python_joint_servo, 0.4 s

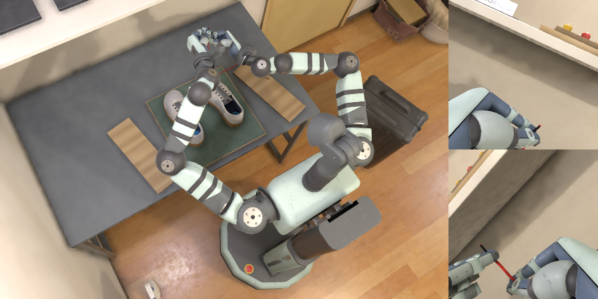R joints 109 30 85 100 9 41 21, 624 40 1199, 42 90 13, 90 -43 0, 0, tips 12 36 105, 14 43 105, 5 37 56, -9 35 50. L joints 106 30 122 90 64 31 15, 620 42 1244, 49 -83 -27, -86 -51 -1, 0, tips 11 -35 106, 14 -45 106, 5 -38 54, -8 -36 48. Torso joints 640. Base. Camera -35 455 2260, 26 -23 -94, -52 -85 6
right.servo_j([1.897, 0.531, 1.491, 1.746, 0.149, 0.721, 0.367])
right.gripper.move(0.000)
right.move_thumb(0.012, 0.036, 0.105)
right.move_index(0.014, 0.043, 0.105)
right.move_middle(0.005, 0.037, 0.056)
right.move_ring(-0.009, 0.035, 0.050)
left.servo_j([1.858, 0.531, 2.131, 1.568, 1.125, 0.547, 0.255])
left.gripper.move(0.000)
left.move_thumb(0.011, -0.035, 0.106)
left.move_index(0.014, -0.045, 0.106)
left.move_middle(0.005, -0.038, 0.054)
left.move_ring(-0.008, -0.036, 0.048)
torso.move(0.640)
base.move(0.000, 0.000, 0.000)

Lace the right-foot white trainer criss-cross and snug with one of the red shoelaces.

right.servo_j([1.898, 0.531, 1.492, 1.747, 0.151, 0.721, 0.369])
right.move_thumb(0.013, 0.045, 0.103)
right.move_index(0.015, 0.036, 0.103)
right.move_middle(0.005, 0.037, 0.057)
right.move_ring(-0.009, 0.036, 0.050)
left.servo_j([1.864, 0.568, 2.144, 1.600, 1.149, 0.526, 0.271])
left.gripper.move(0.005)
left.move_thumb(0.013, -0.024, 0.104)
left.move_index(0.012, -0.054, 0.105)
left.move_middle(0.005, -0.037, 0.060)
left.move_ring(-0.008, -0.033, 0.054)
